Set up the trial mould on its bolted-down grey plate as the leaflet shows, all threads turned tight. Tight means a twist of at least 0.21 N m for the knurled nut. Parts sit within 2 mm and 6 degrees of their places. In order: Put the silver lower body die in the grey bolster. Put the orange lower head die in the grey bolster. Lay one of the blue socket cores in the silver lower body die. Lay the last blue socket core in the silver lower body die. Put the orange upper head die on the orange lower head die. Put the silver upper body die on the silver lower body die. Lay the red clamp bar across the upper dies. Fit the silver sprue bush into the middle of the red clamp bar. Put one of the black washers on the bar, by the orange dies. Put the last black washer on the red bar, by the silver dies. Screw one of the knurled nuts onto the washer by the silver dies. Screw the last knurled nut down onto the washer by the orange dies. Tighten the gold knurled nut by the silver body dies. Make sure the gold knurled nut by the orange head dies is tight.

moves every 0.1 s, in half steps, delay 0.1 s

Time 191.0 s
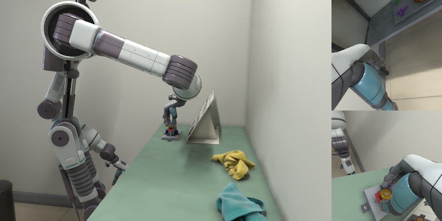C511 R509599654499600502450497587026t521535653i534581655m509582654e514514525 L434706681492599514402495482119t522514652i530370654m506370654e325576666

R500502500t501506498i499497499m500497499e503492503
R501504498t503525490i498489495m499490494e503492503
Rt505541481i497481492m499482490e501498502
R500502500500502500500t506543479i496478491m499480489
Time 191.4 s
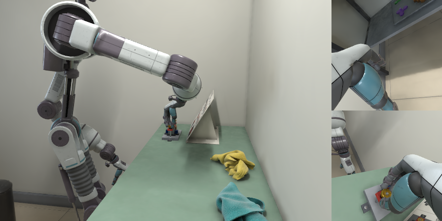C511 R509599655499600502450497587019t522538653i534578654m509579655e515513526 L434706681492599514402495482119t522514652i530370654m506370654e325576666

R498500501500512500500t505543480i496477492m499478490
R500500500500526500500i496477491
R500500500498542499500e494502473
R500502500498556499500e478538461
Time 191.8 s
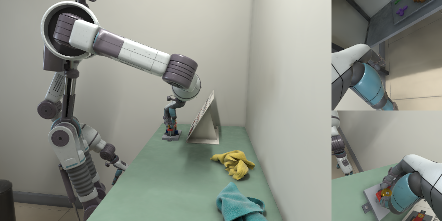C511 R509599654499600502459497591016t521540652i535576654m507577654e514513524 L434706681492599514402495482119t522514652i530370654m506370654e325576666

R500500500500562500500t507537483i495482493m500481491e455580453
R502500499502564499500t508534485i495485494m500482492e442602459
R502502499499566498500t510538483i495483494m500479491
R504502499499570498500t511543480i494480492m500477489
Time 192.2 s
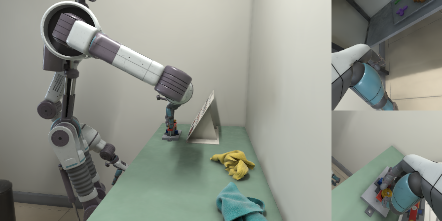C511 R508599654499600502501498600016t517540652i536574654m508579654e506527515 L434706681492599514402495482119t522514652i530370654m506370654e325576666

R504502501499578496500t511542480
R504502501499586496500t511542480
R504502499499592498500i496478491
R504502499498594499500
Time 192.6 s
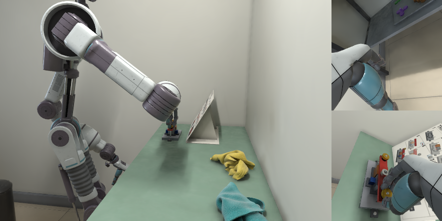C511 R508599655500600502555498584017t516540652i534576654m510579654e495545516 L434706681492599514402495482119t522514652i530370654m506370654e325576666

R504502499497592497500t514543480e452572577
R502502499497584497500
R502500499497562497500
R502500499498538499500t516543479i494477490m498480490
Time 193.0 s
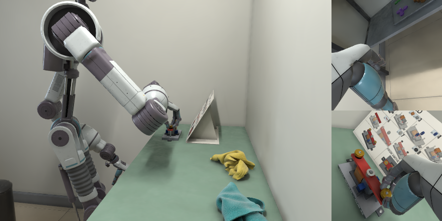C511 R508599655501600502595498531015t515541652i536576654m509576653e484561530 L434706681492599514402495482119t522514652i530370654m506370654e325576666

R502502499498518499500
R504500499
R504500499t517543479m499481491
hold
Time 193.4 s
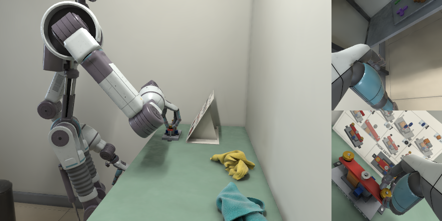C511 R508599655502600501599498514014t515541652i537575654m508575653e481565536 L434706681492599514402495482119t522514652i530370654m506370654e325576666

Rt513531488i494483493m500487494
Rt504510498i498495499m500496499
R506500500t499500500i500501500m500501500
Rt500500499
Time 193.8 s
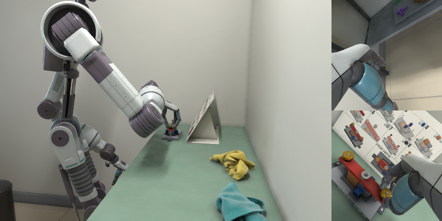C511 R508599655502600501599497514015t516540652i537575654m508575653e481565536 L434706681492599514402495482119t522514652i530370654m506370654e325576666

R502502499498500501500t500501499i500501500m500501500
Rt500502499i500501500m500502500
Rt500500499i500503499m500504500
Rt502494500i499507500m500508501
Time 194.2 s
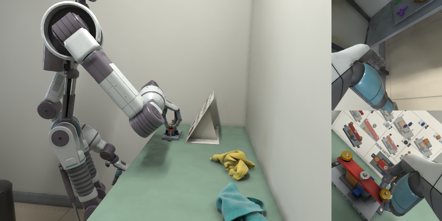C511 R509599655502600500599498514020t515537652i538577654m508576653e481565536 L434706681492599514402495482119t522514652i530370654m506370654e325576666

Rt505494501i497507500m501507501
Rt506495501i497504501
Rt504499501
Ri499500500
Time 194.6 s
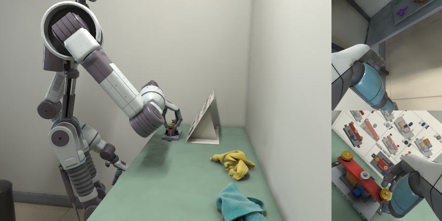C511 R509600655502600500599498514033t520531653i535584654m509584654e481564536 L434706681492599514402495482119t522514652i530370654m506370654e325576666

hold
Ri499500500
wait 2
R499500502t500502500i500498500m500499500
R497500505t500505500i500495500m500495500
Rt500509500i500492500m500492500
